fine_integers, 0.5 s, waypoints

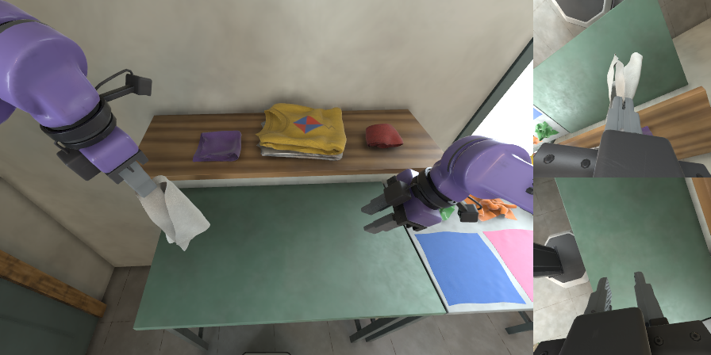R 393 -221 331, 15 40 -90, 99 -11 11, 33. L 376 202 461, 12 -10 -99, 63 77 0, 2. Base. Head 0 48. Camera 129 0 754, 67 0 -74, 0 -100 0
39284,-22146,33096,-21230,-19482,-5749,3301,37581,20221,46075,10103,28232,-765,197,0,0,0,-4,8366

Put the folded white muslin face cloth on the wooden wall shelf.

39228,-19905,32433,-20339,-19062,-6299,3301,37792,19535,46173,5400,29801,-1164,0,2,-2,2,-2,8364
